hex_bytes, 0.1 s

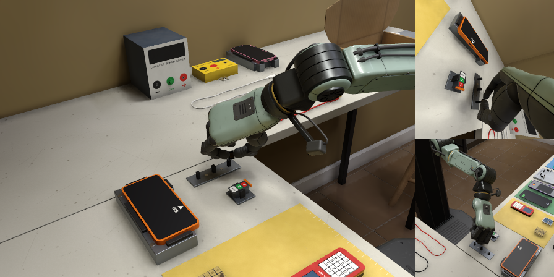R 20 426 632, -7 86 50, -100 -5 -5, 0, tips 22 43 129, 24 68 131, 8 53 86, -14 49 77. Camera 461, -3 52 85, 100 6 0

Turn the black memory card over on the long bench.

7DB81881F7A479F750FFF800800800800800800800800800800800800
